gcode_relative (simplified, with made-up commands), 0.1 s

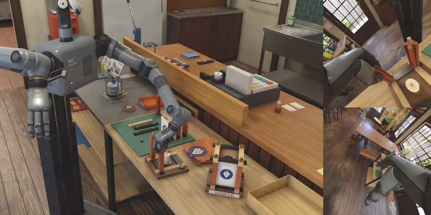R 416 -503 554, 0 0 -100, 64 -77 0, 96, tips 17 -13 122, 29 106 123, 6 107 125, -18 107 121. L 552 85 167, -1 2 -100, 62 79 1, 19, tips 17 -28 123, 25 -63 125, 6 -63 124, -14 -42 56. Base. Camera 1273 -1203 1149, -44 78 -45, 87 50 2

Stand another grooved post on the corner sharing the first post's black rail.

T2 G91 G1 X0.0 Y0.0 Z0.0 A0.0 B0.0 C0.0 S20.1
T2 M100 (index) 0.0 -1.7 -0.1
T2 M100 (middle) 0.0 -1.6 0.1
